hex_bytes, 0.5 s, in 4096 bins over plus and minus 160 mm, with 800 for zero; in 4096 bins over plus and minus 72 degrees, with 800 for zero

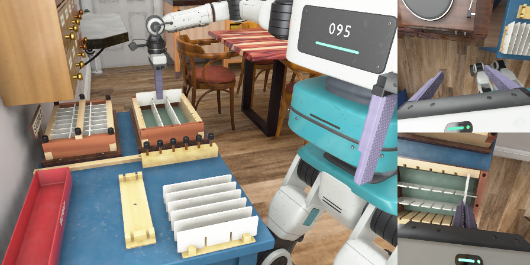R -150 439 1133, 0 100 1, -28 0 96, 3. L 246 234 270, 0 100 0, -49 0 87, 128. Base. Camera 1263, 0 47 88, 100 0 0

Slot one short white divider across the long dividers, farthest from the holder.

8027FE972800800800FF1800800800800800800000800800800
